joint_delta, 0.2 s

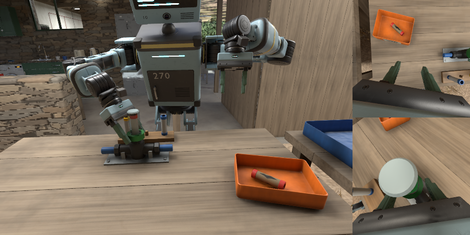R joints 108 30 -88 80 -82 53 -24, 624 -59 87, 20 56 -81, 94 -35 0, 70. L joints 115 56 -71 111 -101 92 46, 541 273 223, 38 -5 -92, -14 -99 -1, 55. Torso joints 407. Camera 1199 158 380, -92 -11 -36, -11 99 -3

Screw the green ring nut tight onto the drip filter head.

R453452602385557636249500 L502500501499501501499500 T499
